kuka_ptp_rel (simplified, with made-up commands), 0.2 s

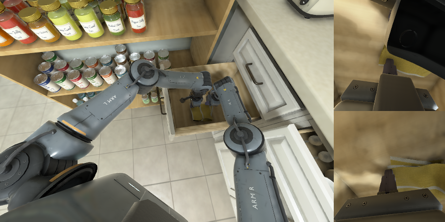R joints 79 -12 -134 21 -53 36 20, 646 -42 467, 4 11 -99, -85 -51 -9, 0. L joints 83 2 -115 54 -62 11 93, 572 40 466, -1 -6 -100, -79 -61 4, 0. Torso joints 317. Base. Head 31 69. Camera 208 29 1185, 31 19 -93, 52 -85 0

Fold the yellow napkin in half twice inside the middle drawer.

R: PTP_REL {A1 -0.43, A2 0.19, A3 1.39, A4 -0.87, A5 -1.19, A6 -1.59, A7 -1.95}
R: GRIP(0.4)
L: PTP_REL {A1 -0.08, A2 -0.10, A3 -0.04, A4 -0.16, A5 0.06, A6 0.02, A7 -0.03}
